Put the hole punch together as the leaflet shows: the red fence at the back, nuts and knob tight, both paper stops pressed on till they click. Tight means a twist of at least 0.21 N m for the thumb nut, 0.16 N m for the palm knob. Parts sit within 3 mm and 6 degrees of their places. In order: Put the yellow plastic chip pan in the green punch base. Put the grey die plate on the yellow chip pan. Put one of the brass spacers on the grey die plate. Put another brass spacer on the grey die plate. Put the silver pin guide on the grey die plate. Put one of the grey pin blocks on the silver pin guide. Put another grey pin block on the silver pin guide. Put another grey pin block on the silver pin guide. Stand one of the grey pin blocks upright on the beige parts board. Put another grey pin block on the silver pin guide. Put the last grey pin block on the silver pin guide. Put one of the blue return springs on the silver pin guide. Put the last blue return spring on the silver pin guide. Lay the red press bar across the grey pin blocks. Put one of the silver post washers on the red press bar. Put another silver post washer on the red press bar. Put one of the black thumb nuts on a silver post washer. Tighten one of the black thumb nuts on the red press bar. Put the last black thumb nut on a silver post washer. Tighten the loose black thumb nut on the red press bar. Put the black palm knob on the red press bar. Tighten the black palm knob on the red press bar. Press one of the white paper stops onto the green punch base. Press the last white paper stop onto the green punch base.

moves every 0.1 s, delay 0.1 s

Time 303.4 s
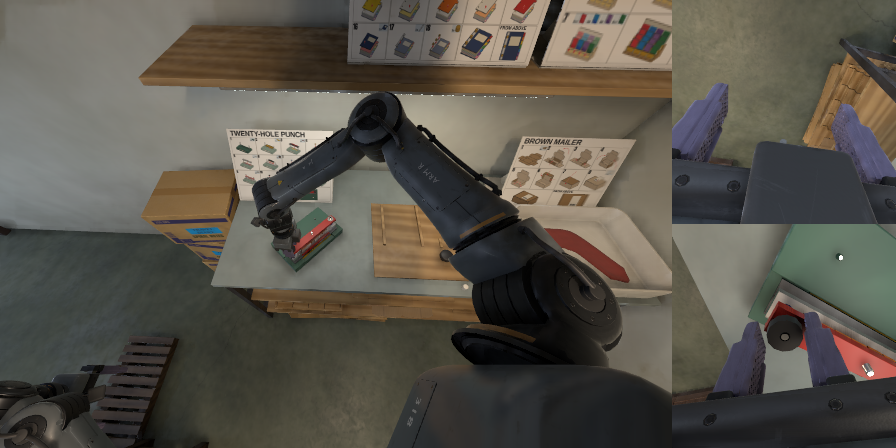C557 R462680339500600500488500599036e522567345 L366670239500600500501500600094e440637193

R500500501500441500500e500499500
R500500500500441500500e503503502
R501500500500441500500
R500500500500446500480
R499500500500467500500
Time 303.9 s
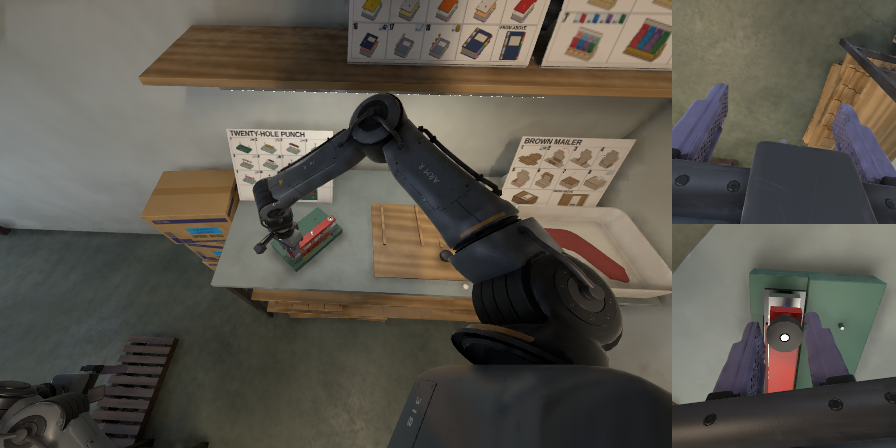C557 R462680339500600500406500533036e521565344 L366670239500600500501500600094e440637193

R500500500500494500500
R500500499500524500500
R500500500499547500500
R500500500499556500500
R500500500500557500500
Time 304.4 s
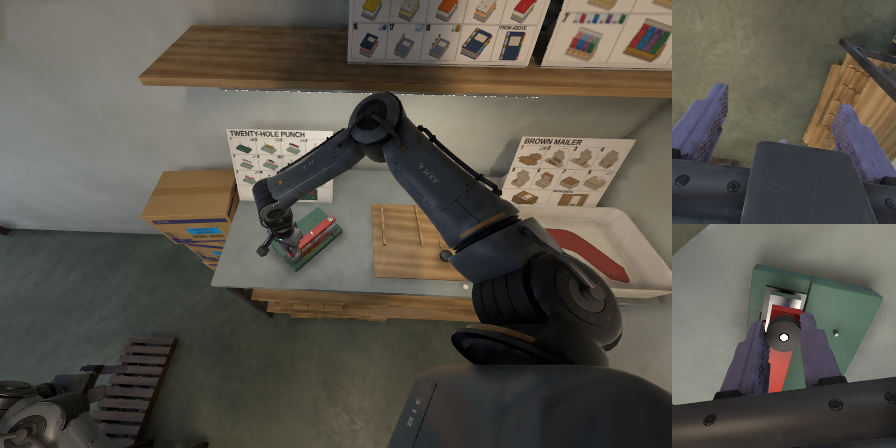C557 R462680339500600500419500559029e523569345 L366670239500600500501500600094e440637193

R500500500500557500500
R500500500500558500500
R500500500500558500500
R500500500500557500500
R500500500500557500500
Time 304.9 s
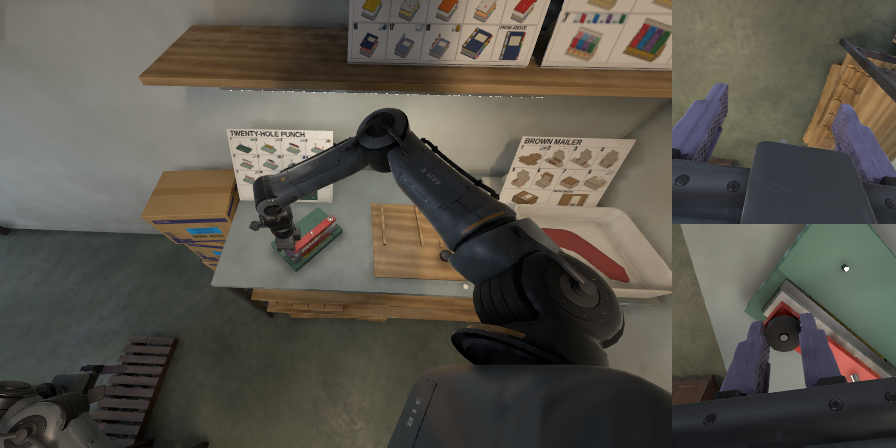C557 R462680339500600500515500599029e526577347 L366670239500600500501500600094e440637193

R500500500500558500500
R500500500500558500500e502509500
R500500500500557500500
R500500500500557500500
R500500500500558500500
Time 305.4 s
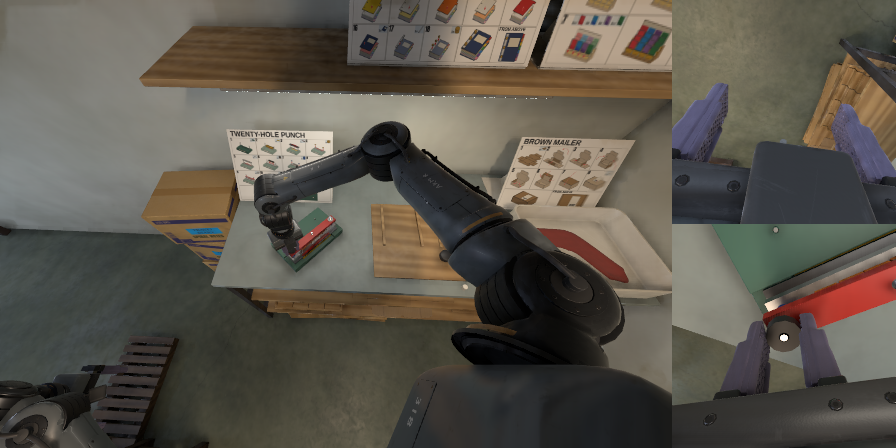C557 R462681339500600500595500532029e529583347 L366671239500600500501500600094e440637193

R500500500500558500500
R500500500500557500500e502507500
R500500500500557500500e501498501
R500500500500558500500
R500500500500558500500e500500500
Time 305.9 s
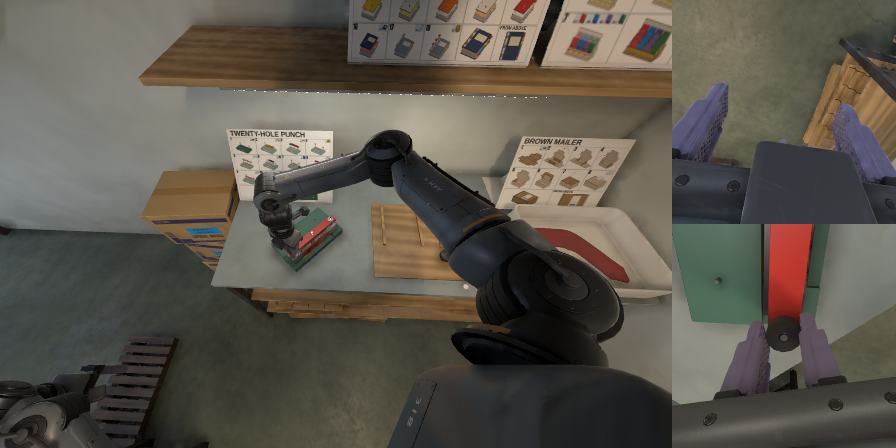C557 R462680339500600500572500430029e530586347 L366670239500600500501500600094e440637193

R500500500500557500500e500499500
R500500500500557500500e500500500
R500500500500554500500e500499500
R500500500500534500500
R500500500500513500500
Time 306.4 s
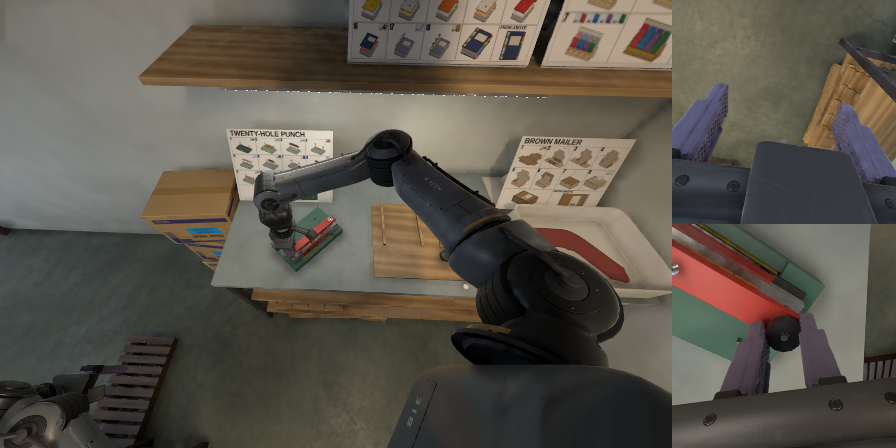C557 R462681339500600500479500402029e530586347 L366670239500600500501500600094e440637193

hold
hold
R500500500500513500500
R500500500500525500500
R500500500500529500500
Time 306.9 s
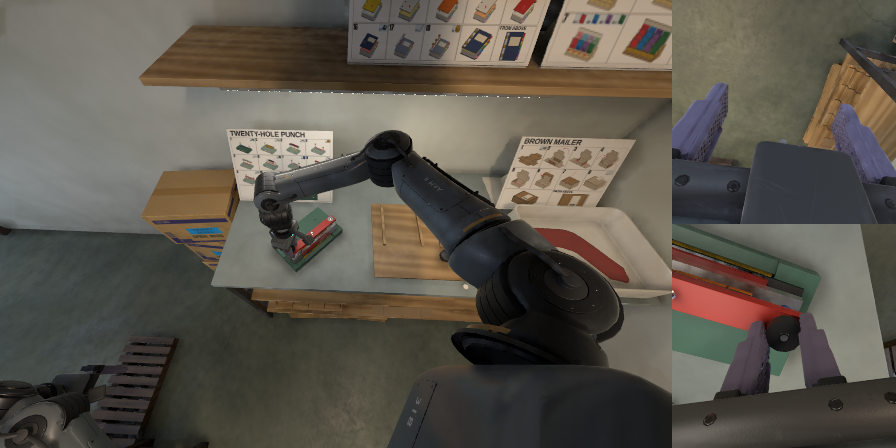C557 R462681339500600500461500408028e530587347 L366670239500600500501500600094e440637193

R500500500500527500500
R500500500500518500500
hold
hold
R500500500500501500514
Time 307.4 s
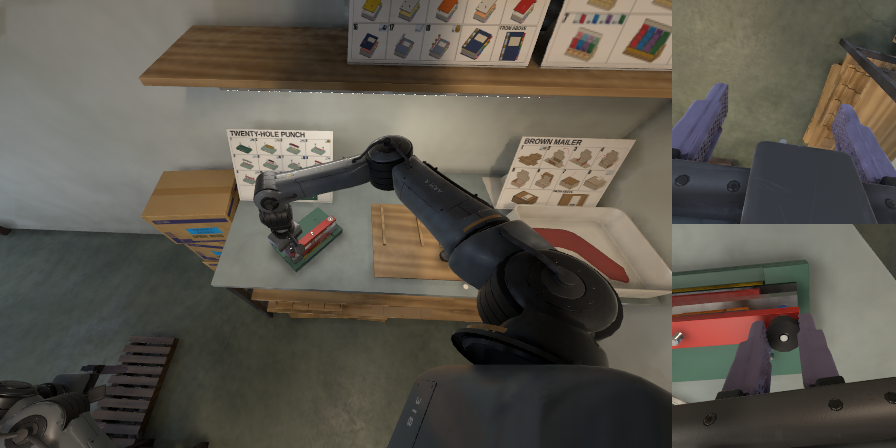C557 R462681339500600500435500424027e530589347 L366670239500600500501500600094e440637193

R500500500500501500513
hold
hold
hold
hold
R500498500e499495501
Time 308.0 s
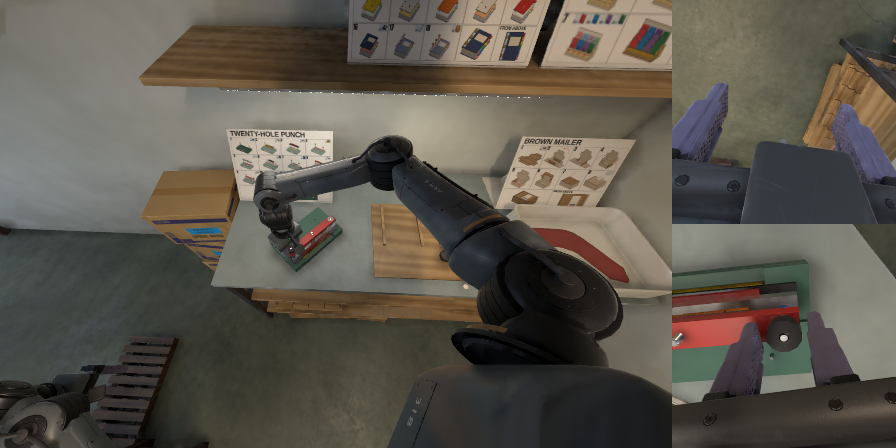C557 R462681339500600500434500424040e530589347 L366670239500600500501500600094e440637193

R501489500e501486503
R505479500500499500500e504479505
R525481501500494500500e522476511
R547490502500489500500e542482515
R561497503500486500500e554491514
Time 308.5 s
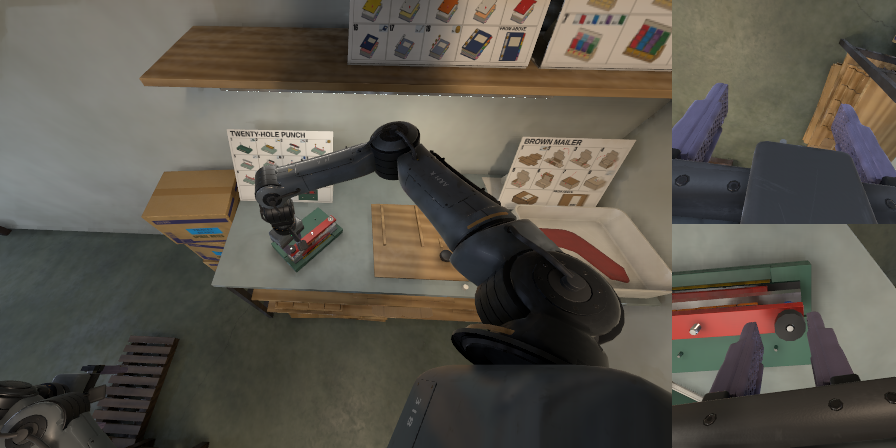C557 R470674339500600500439500421040e540579351 L366670239500600500501500600094e440637193

R563500503499485500500e558495510
R562502502499485500500e559497505
R563503503500485500500e560498500
R563504503500485499500e560496496
R563505503500485499500
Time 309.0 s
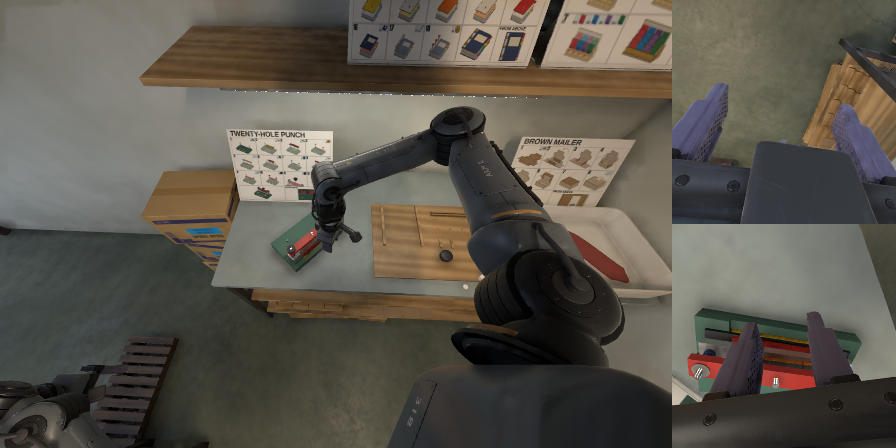C557 R504674341500600500464500407040e574576353 L366670239500600500501500600094e440637193

R562505503500486500500
R562506502499486500500
R563506502500485500500
R563506503500485499500
R563506503500485499500
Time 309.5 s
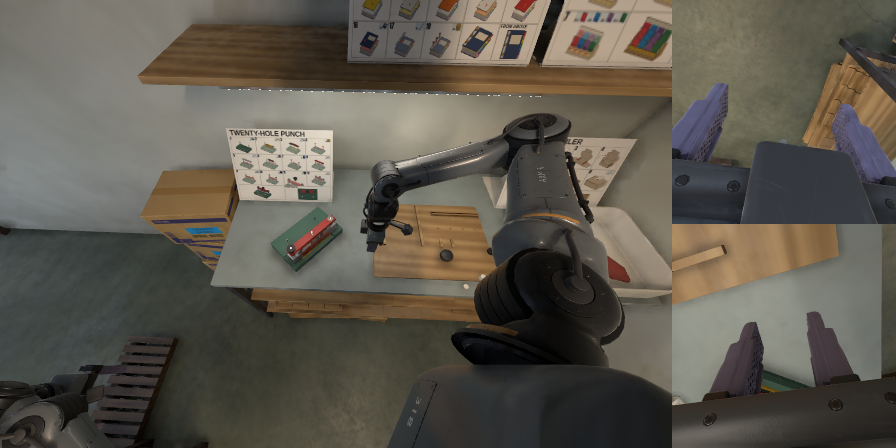C557 R539676342500600500491500400040e608575339 L366670239500600500501500600094e439637193

R562506503500485500500
R563506503500485500500
R562505503500485500500
R562505503500485500500
R563505503500485500500
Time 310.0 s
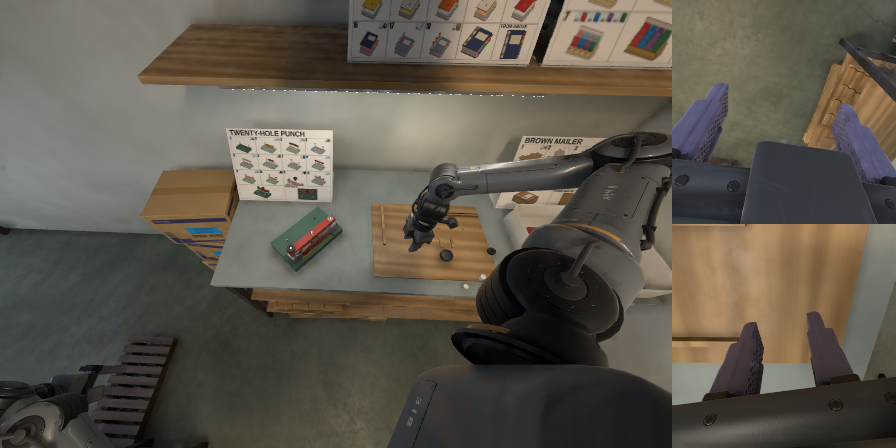C557 R573679343500600500520500402040e630567317 L366670239500600500501500600094e439637193

R562505503500485500500
R562506503501485500500e517486467
R562506503501485500500e512489473
R563506502500485500500e508489479
R563505503500485500500e504490486
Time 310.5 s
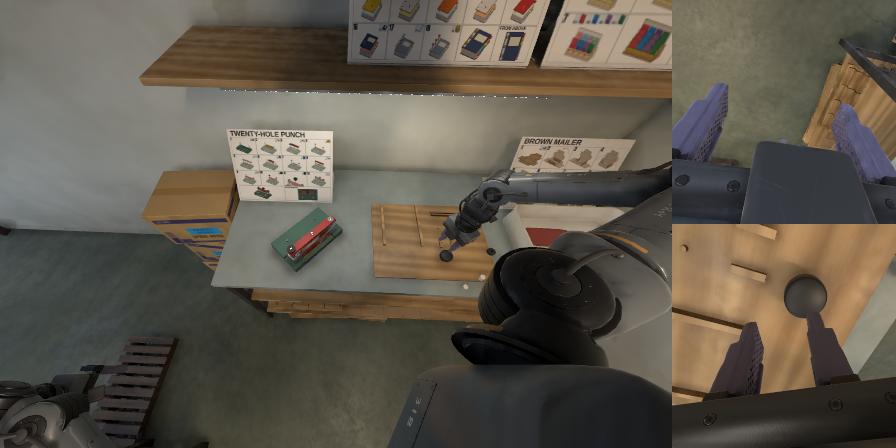C557 R608683344500600500546500411040e638560301 L366670239500600500501500600094e440637193

R562505503500485500500e503493490
R561505503500485500500
R559505503501486500500
R552504503501488499500
R542503502500490499500
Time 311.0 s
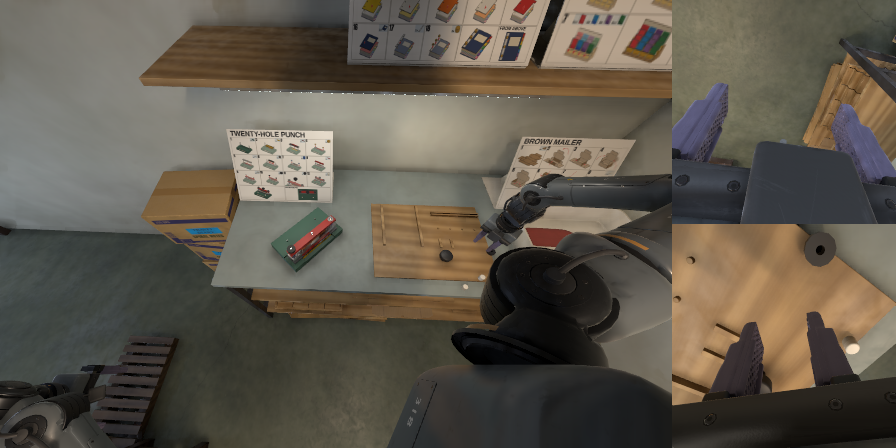C557 R641686346500600500569500427040e639558299 L366671239500600500501500600094e440637193

R529503501500493500500
R519502501500495500500
R509501500
hold
R500500500
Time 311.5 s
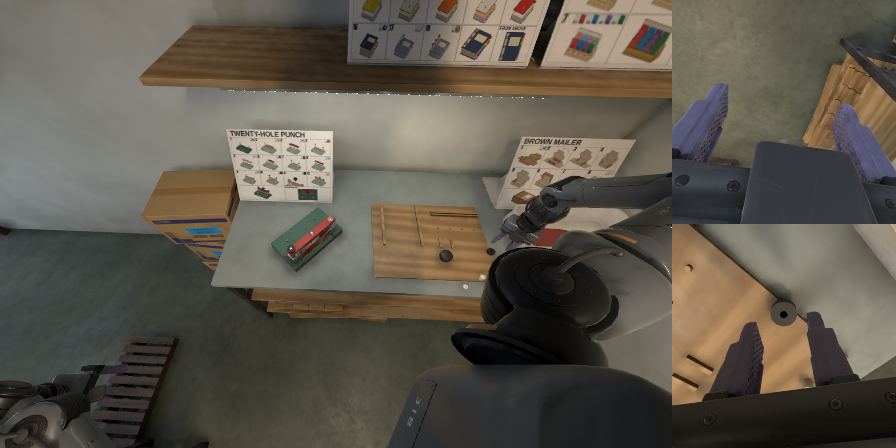C557 R653687346500600500576500435040e638559301 L366670239500600500501500600094e440637193

hold
R500502500
R497510499e502509498
R495520497e501514502
R496527497e499518507
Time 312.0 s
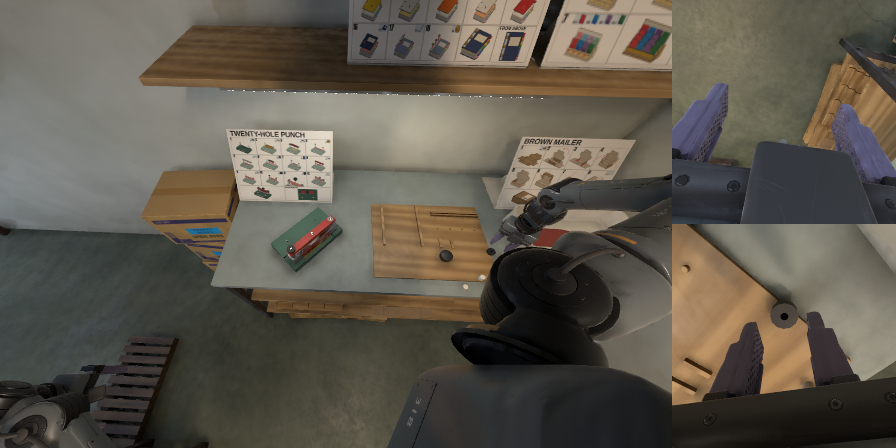C557 R652692345500600500576500434040e638562301 L366670239500600500501500600094e440637193

R498527499
R500521500
R501513500
R500506500
hold
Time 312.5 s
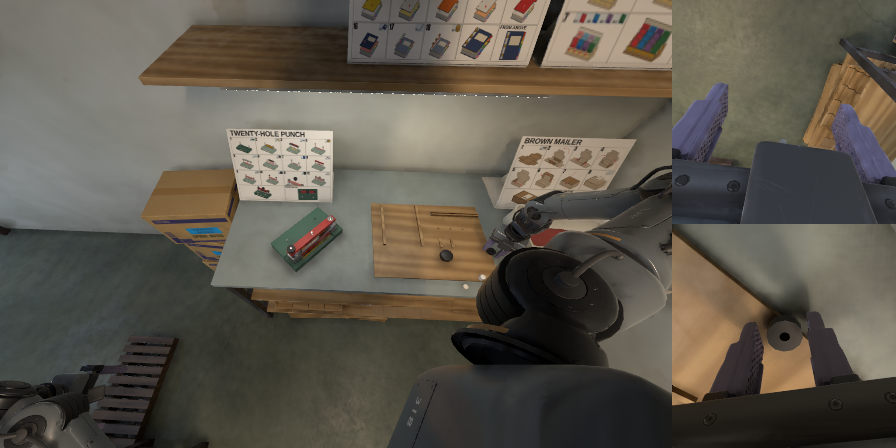C557 R652701345500600500576500434040e637569304 L366670239500600500501500600094e440637193

hold
R500500500501500500460
hold
hold
hold
hold
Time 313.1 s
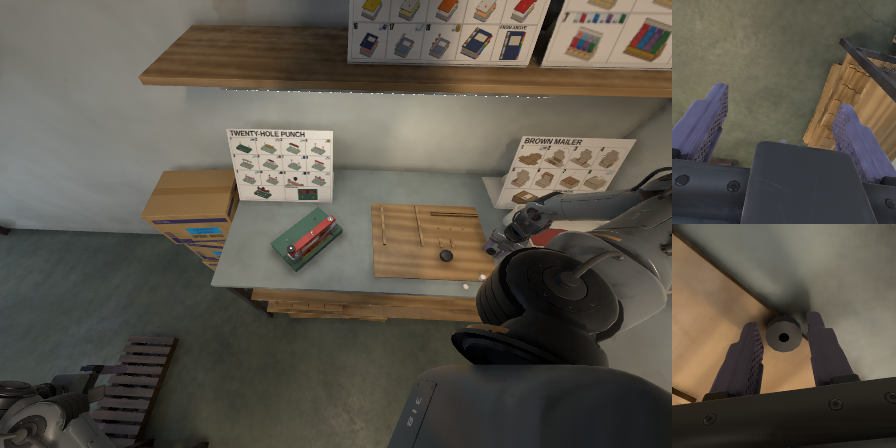C557 R652702345500600500576500434038e638569304 L366670239500600500501500600094e440637193

hold
hold
hold
R500488500
R498475501500499500500
R490466502499493500500
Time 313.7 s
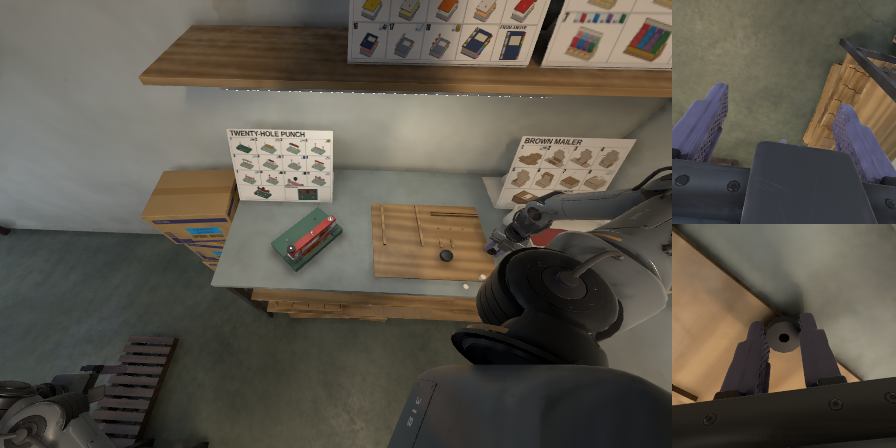C557 R651698345500600501576500435029e638564302 L366670239500600500501500600094e440637193

R476464504499485500500e498468494
R458473507500475500500e495476502
R444486509500467500500e491483512
R437493510499463501500e488490520
R437494511499462501500e487495522
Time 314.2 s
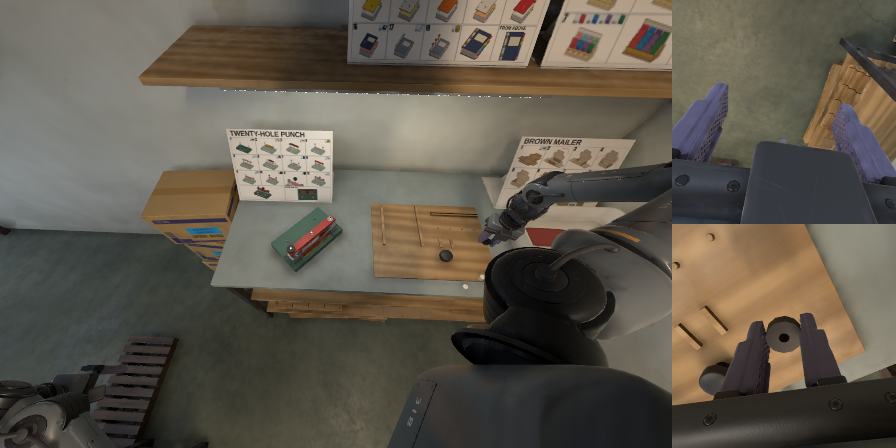C557 R631684349501600500596500472029e634553306 L366670239500600500501500600094e440637193

R438494511500462500500e487497522
R437494510500462500500e486503524
R437494510500462500500e486506524
R438494510500462500500e485511525
R438494510499462500500
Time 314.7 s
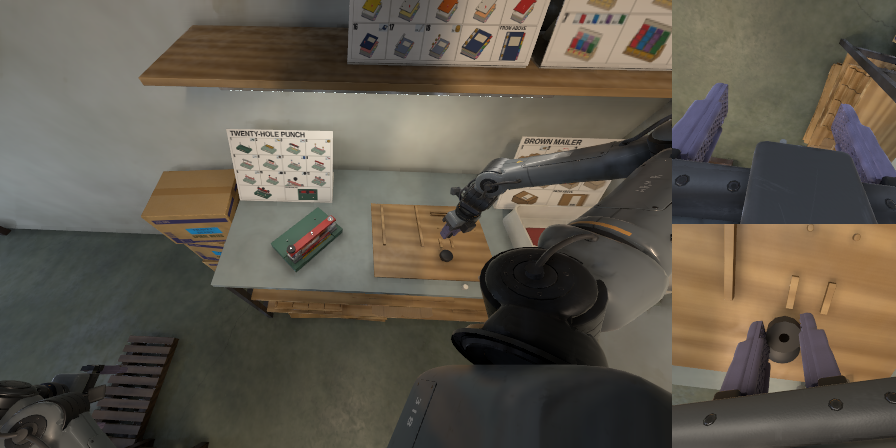C557 R597681355500600500590500544029e627555319 L366670239500600500501500600094e440637193

R437493511499463501500
R438493511500463501500
R438494511500463500500
R438494510500462500500
R437493511500462500500
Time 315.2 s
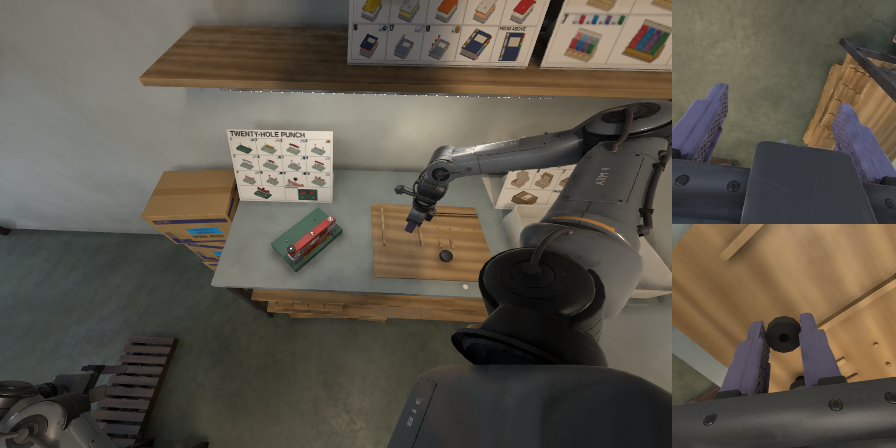C557 R562677361500600500538501592029e614566335 L366671239500600500501500600094e440637193

R438493511500463500500
R438494510500463500500
R438494510500462500500
R438493511501462500500
R438493511501463500500e447519517
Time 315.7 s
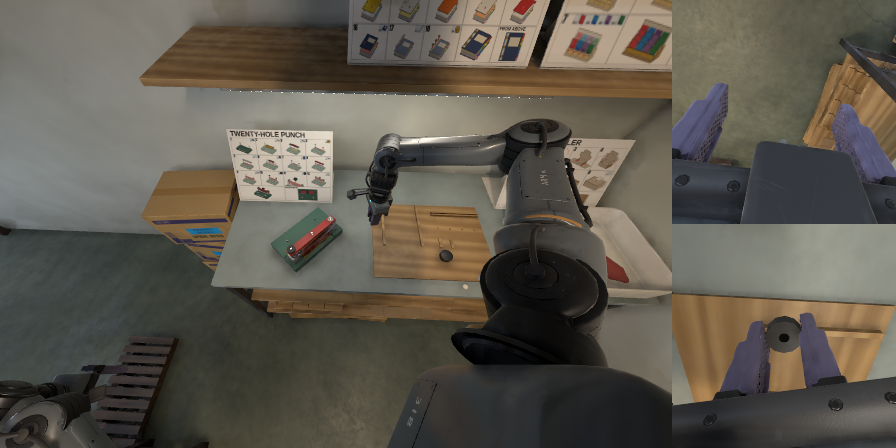C557 R528674367500600499467501595029e591582348 L366671239500600500501500600094e440637193

R441494510500464500500e444509515
R448494509500468500500e450499511
R458495507500474500500e458494507
R470497505500482500500e471492503
R481498503500488501500e482491502
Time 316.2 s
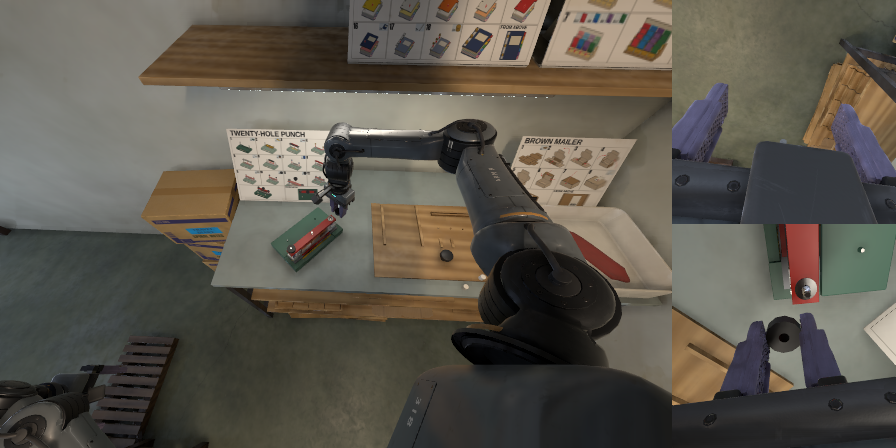C557 R500670372500600499420501560029e566582353 L366670239500600500501500600094e440636193

R491499502
R498500501501499500500
hold
hold
hold
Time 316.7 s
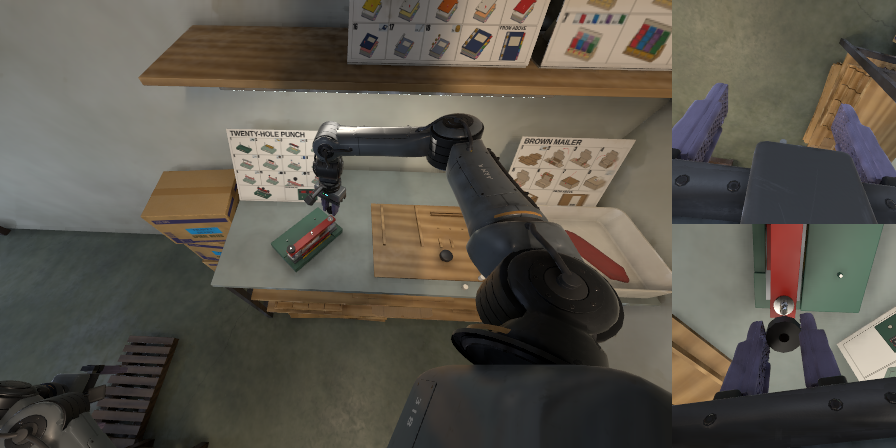C557 R497670373500600500416500554029e564581353 L366670239500600500501500600094e440637193

R500502499
R500504499
R499505499e496497501
R499505499500499500500e496495501
R498504499e498498500
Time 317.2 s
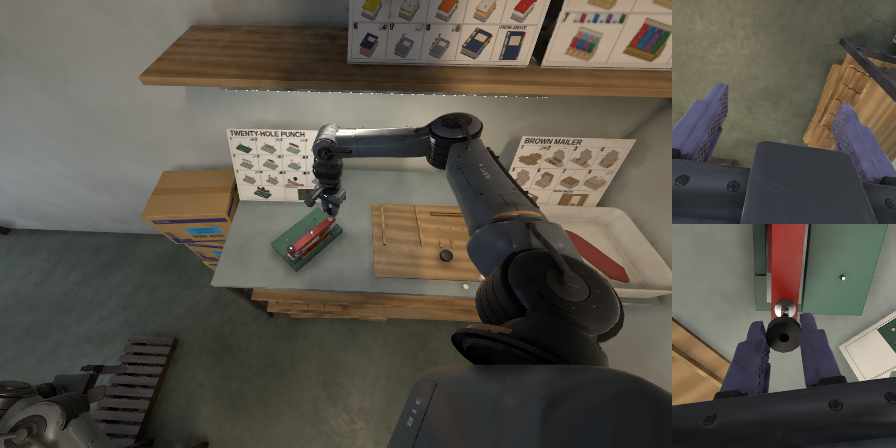C557 R496672372500600500416500554029e563580354 L366670239500600500501500600094e440637193

R499505499e498498500
R499505499e498497500
R500505500e496497501
R500505500
R500505500
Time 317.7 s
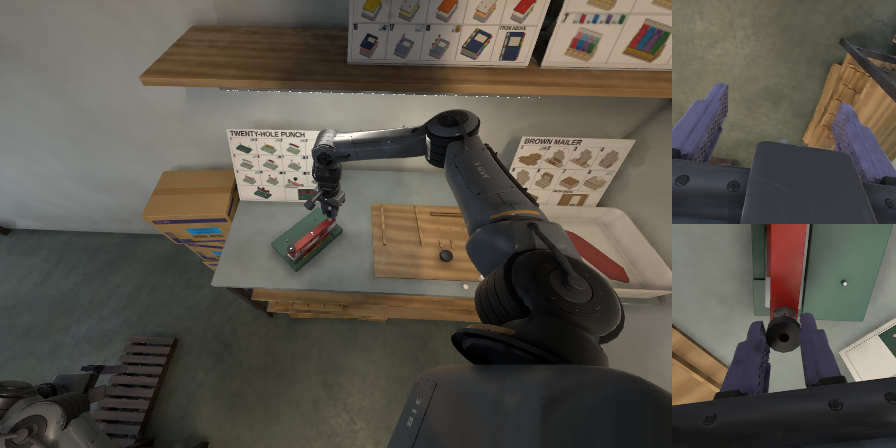C557 R496675372500600500416500554029e561579354 L366670239500600500501500600094e440637193

R500505500
R500505500
R500505500
R500505500
R500505500
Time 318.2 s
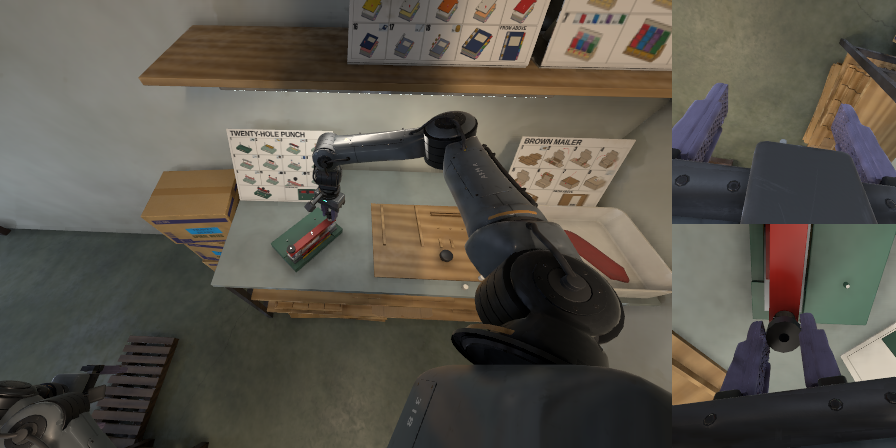C557 R496678372500600500416500554029e561580354 L366670239500600500501500600094e440637193

R500504500
R500504500
R500504500
R500503500
hold
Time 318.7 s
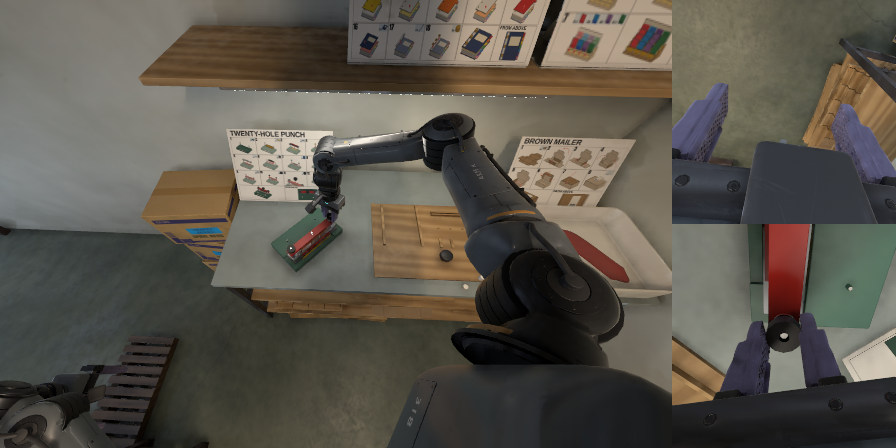C557 R496679372500600500416500554029e560581353 L366670239500600500501500600094e440637193

hold
R500500500
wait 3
R500501500500525500504
R500501499500550500500
R500501499500558500500
R500501499499558500500
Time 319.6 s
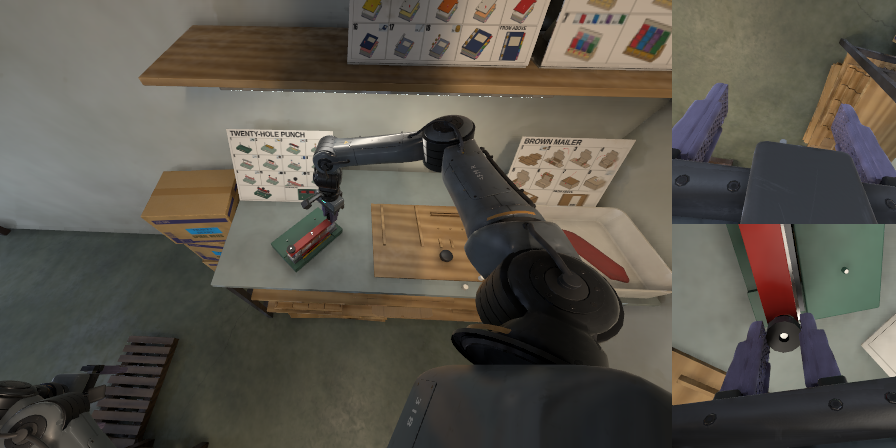C557 R496679372500600500450500587029e561583353 L366670239500600500501500600094e440637193

R500501499499559500500
R500501499500559500500
R500501499500559500500
R500501499499559500500e501504499
R500501499499559500500
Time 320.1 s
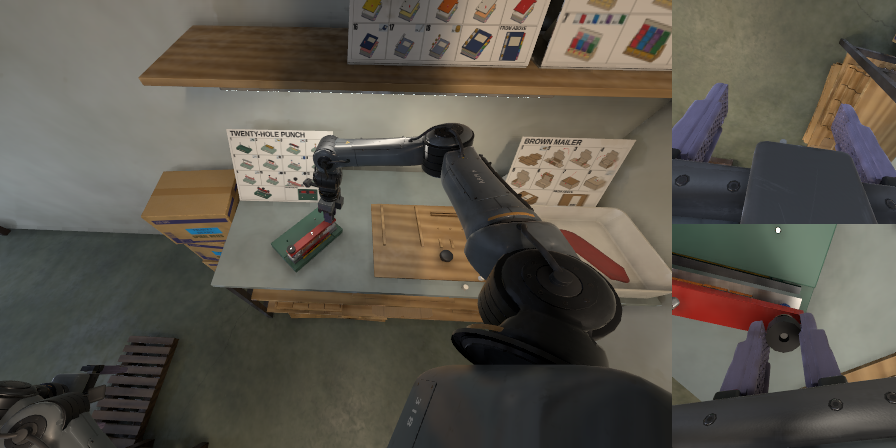C557 R496680372500600500556500583029e562586353 L366670239500600500501500600094e440637193

R500501499500558500500
R500501499500558500500
R500501499500559500500
R500501499500559500500e501504499
R500501499500559500500e500499500
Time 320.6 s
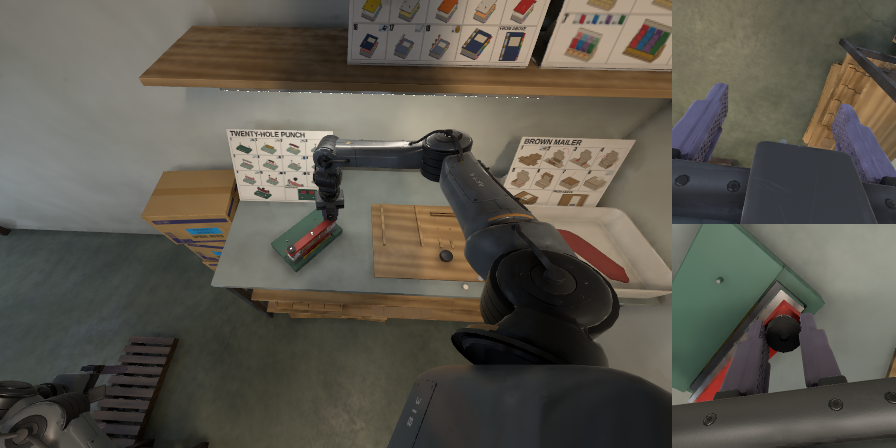C557 R496680372500600501599500486029e562589352 L366670239500600500501500600094e440637193

R500501499500559500500e498496501
R500501499500559501500
R500501499500558501500
R500501499500559500500e500499500
R500501499500559500500
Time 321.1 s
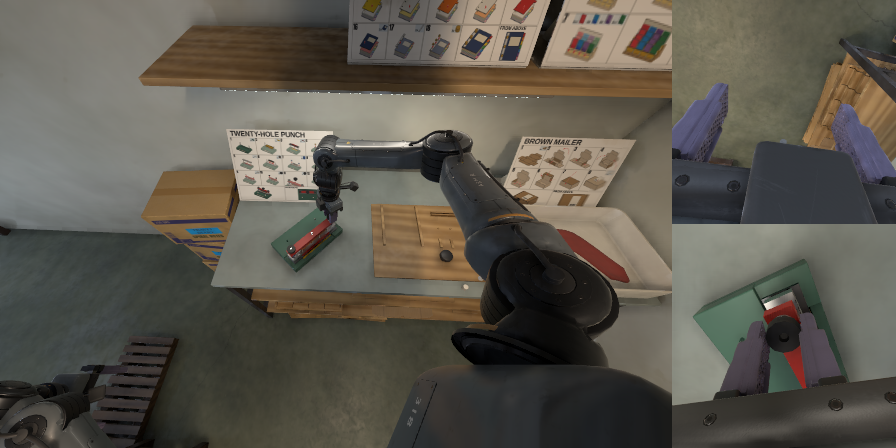C557 R496680372500600500531500405029e562589352 L366670239500600500501500600094e440637193

R500501499500559500500e500499500
R500501499500559500500
R500501499500558500500e499501500
R500501499500558500500
R500501499500555500500
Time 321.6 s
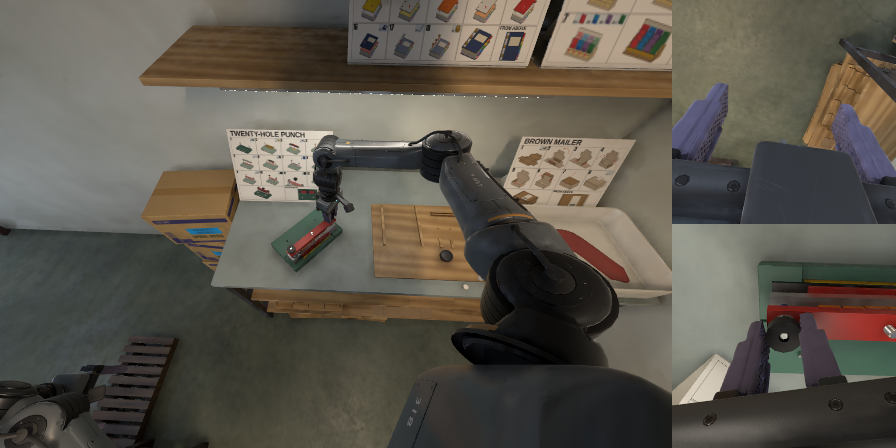C557 R496680372500600500428500430029e562589352 L366670239500600500501500600094e440637193

R500501499500535500500
hold
hold
R500501499500500500500
hold
R500501499500500500514
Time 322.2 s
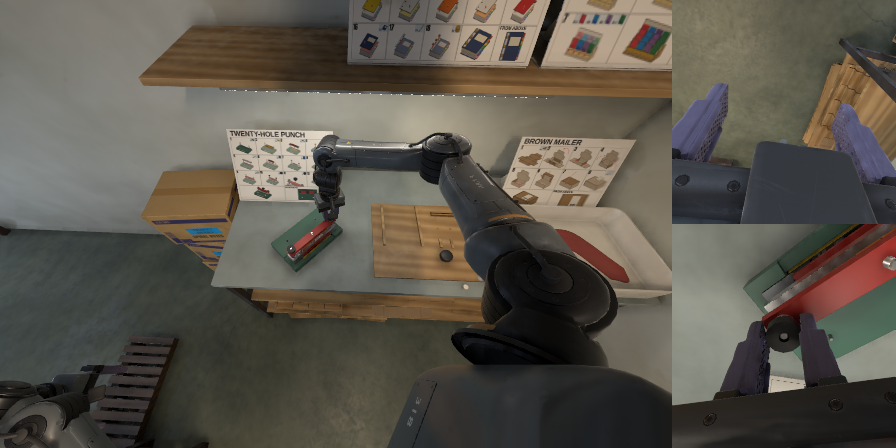C557 R496680372500600500406500466029e562590352 L366670239500600500501500600094e440637193

R500501499500499500507
R500501499500494500500
R500501499500474500500e498491502
R500500499500454500500
R499499500500444500500
R500499501500442500500e497491502
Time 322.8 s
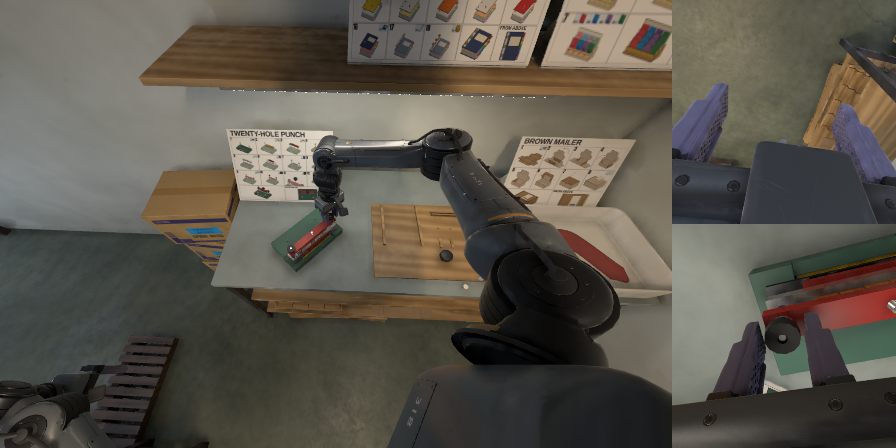C557 R496680372500600500441500419036e562587352 L366670239500600500501500600094e440637193

R500500501500441500500
R500500501500441500500
R500500500500441500500
R500499500500441500500
R500500500500441500500
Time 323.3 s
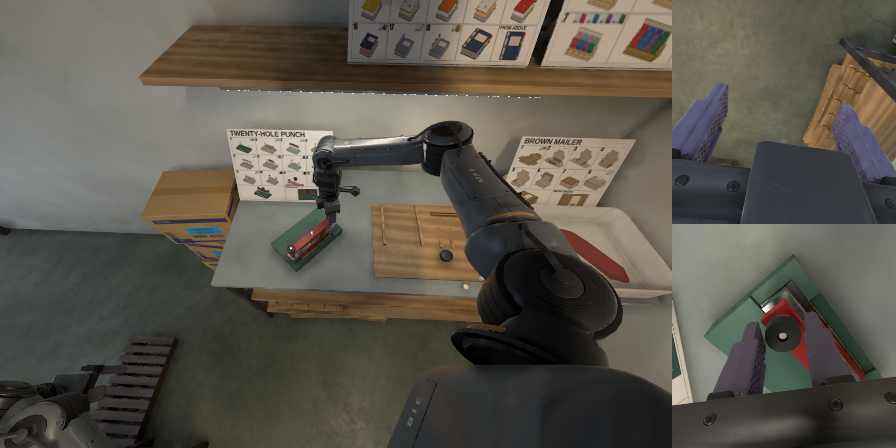C557 R496680372500600500548500412036e561584353 L366670239500600500501500600094e440637193

R500500500500441500500e498493501
R499500500500441500500
R499500500500441500500
R501500500500441500500e499492501
R500500500500441500500
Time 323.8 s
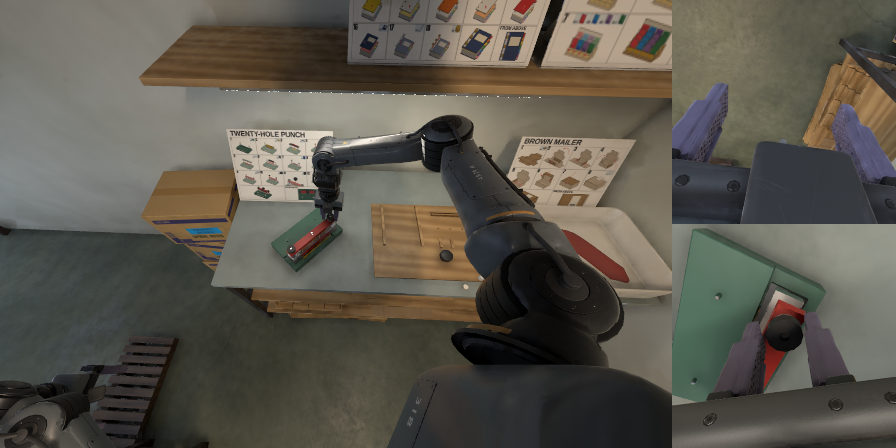C557 R496680372500600500600500505036e560580354 L366670239500600500501500600094e440637193

R500500500500442500500
R500500500500442500500
R500500500500441500500
R500500500500441500500e498491500
R500500500500441500500
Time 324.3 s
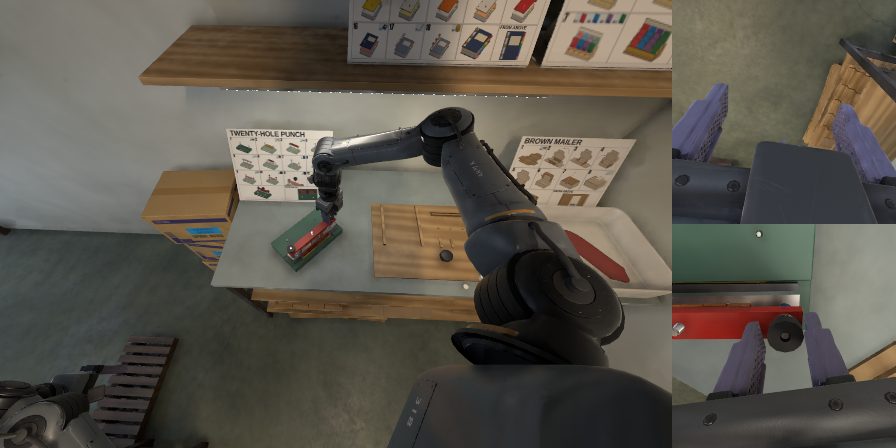C557 R496680372500600500539500592036e559577354 L366670239500600500501500600094e440637193

R500499500500441500500
R500500500499441500500
R500500500499441500500
R500500500500441500500
R500500500500445500488
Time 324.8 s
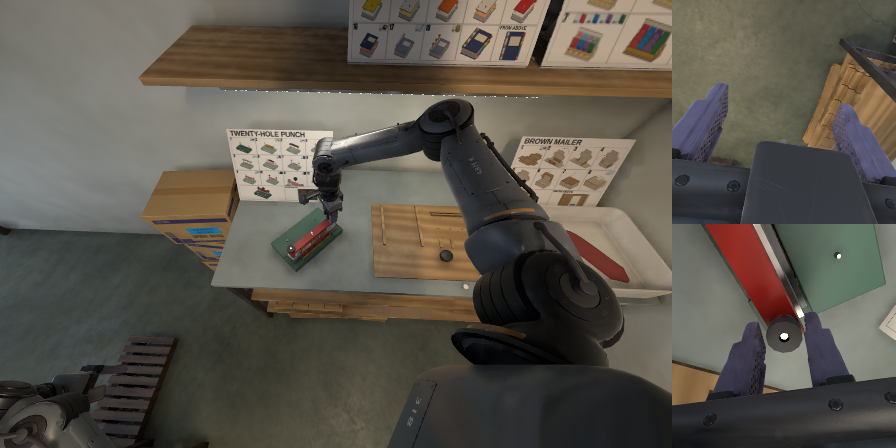C557 R496680372500600500434500575036e557573354 L366670239500600500501500600094e440637193

R500500500500467500500
R500500500500494500500
R501500500500525500500
R501500500500548500500
R500500500500557500500
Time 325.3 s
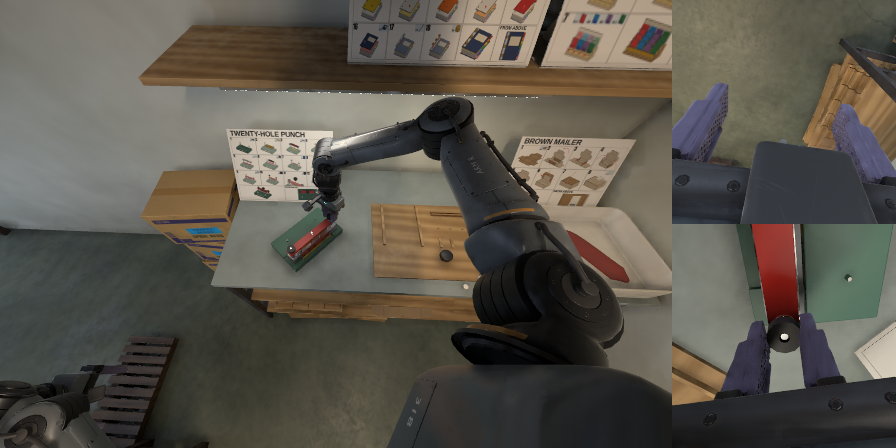C557 R496680372500600500440500580027e557574354 L366670239500600500501500600094e440637193

R500500500500559500500
R500500500500559500496e502505500
R500500499500559500500
R500500499500559500500
R500500499500559500500
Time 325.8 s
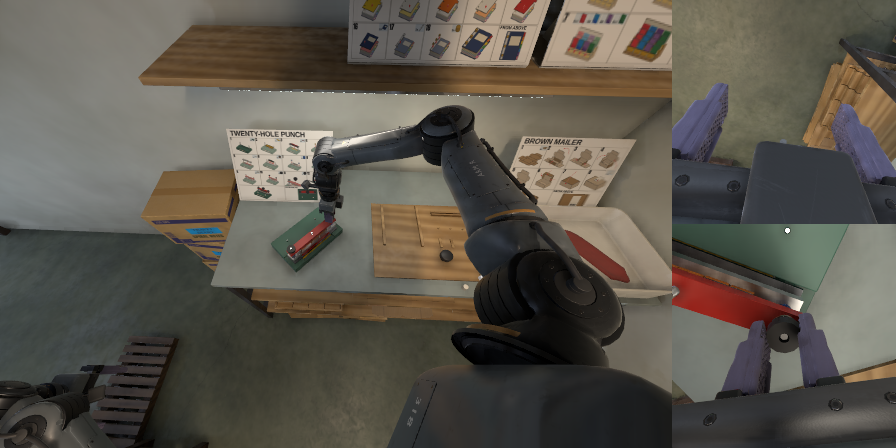C557 R496680372500600500546500589027e559578354 L366670239500600500501500600094e440637193

R500500499500559500500
R500500499500559500500e503504499
R500500499500559500500
R500500499500559500500
R500500498500559500500
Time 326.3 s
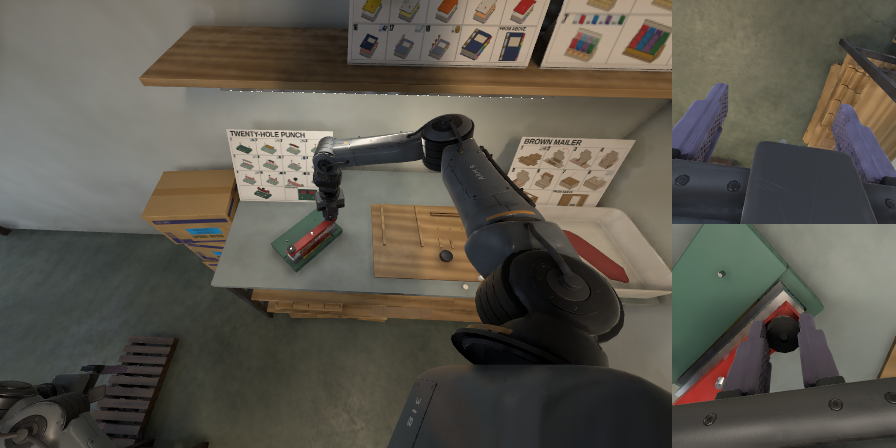C557 R496680373500600501600500496027e560582353 L366670239500600500501500600094e440637193

R500500498500559500500
R500500498499559500500e502504499
R499500499499559501500
R499500499500559500500
R499500499500559500500
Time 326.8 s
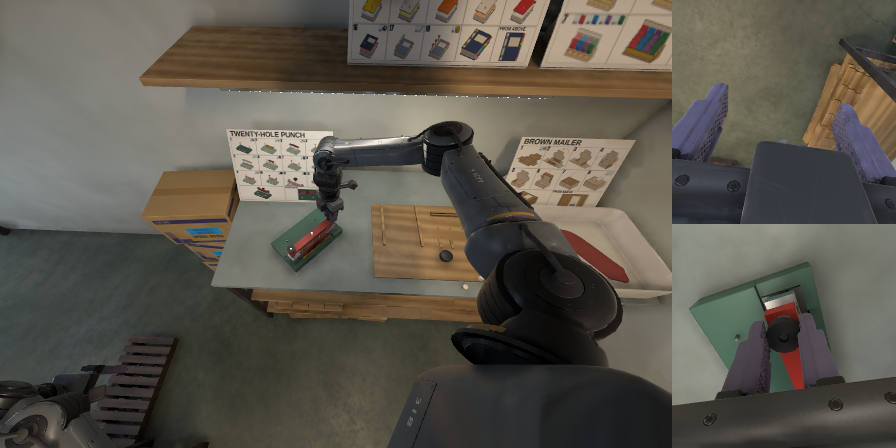C557 R496680372500600500540500408027e561585353 L366671239500600500501500600094e440637193

R499500499500559500500e502503499
R499500499500559500500
R499500499500559501500
R499500499500559501500
R499500500500559500500
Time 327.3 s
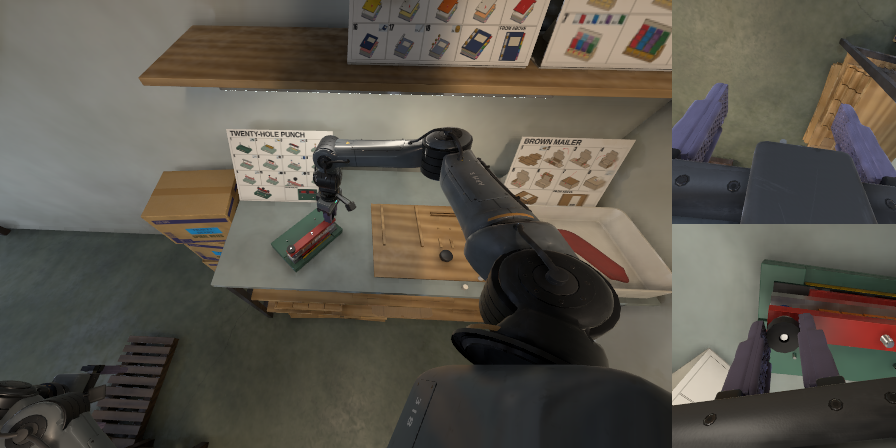C557 R496680372500600500435500424027e562588352 L366670239500600500501500600094e440637193

R499500500500555500500e501503499
R499500500500534500500
R499500500500512500500
hold
hold
